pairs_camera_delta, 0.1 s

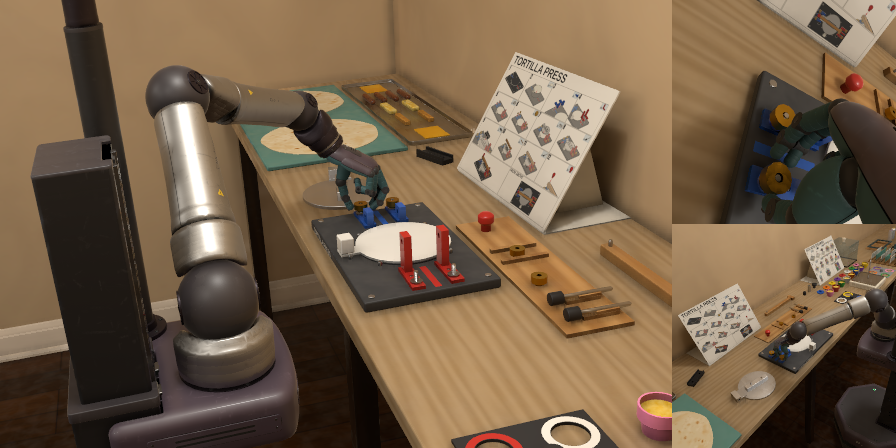R 53 -42 1727, 6 92 39, 100 -7 0, 31, tips 13 23 124, 24 69 125, 7 70 125, -9 40 62, -21 40 56. Base. Camera 682, -7 -92 -39

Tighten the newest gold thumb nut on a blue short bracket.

position x=-1 y=+1 z=+0 rotation rx=-2.3 ry=-29.7 rz=-12.5 grip=+1 thumb thumb_x=+1 thumb_y=+0 thumb_z=+0 index index_x=+0 index_y=+0 index_z=+1 middle middle_x=+0 middle_y=+1 middle_z=+0 ring ring_x=+0 ring_y=+0 ring_z=+1 little little_x=+0 little_y=+0 little_z=+1 | base forward=+0 left=+0 turn_left=+0.0
